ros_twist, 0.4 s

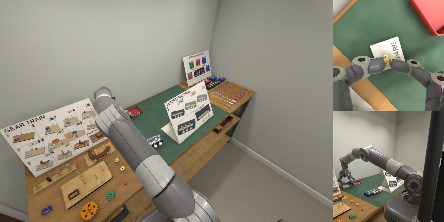R 851 33 41, 21 -14 -97, -55 -83 0, 8, tips 0 -18 158, 30 105 171, 0 13 160, -30 106 171. Base. Camera 13 112 766, 65 -40 -65, -53 -85 0

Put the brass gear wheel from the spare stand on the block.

twist: {linear: {x: -0.154, y: -0.057, z: 0.029}, angular: {x: 0.01, y: 0.01, z: 0.90}}
gripper: {position: 0.000}
thumb: {thumb_x: 0.000, thumb_y: 0.000, thumb_z: 0.000}
index: {index_x: 0.000, index_y: 0.000, index_z: 0.000}
middle: {middle_x: 0.000, middle_y: 0.000, middle_z: 0.000}
ring: {ring_x: 0.000, ring_y: 0.000, ring_z: 0.000}
cmd_vel: {linear: {x: 0.000, y: 0.000}, angular: {z: 0.000}}
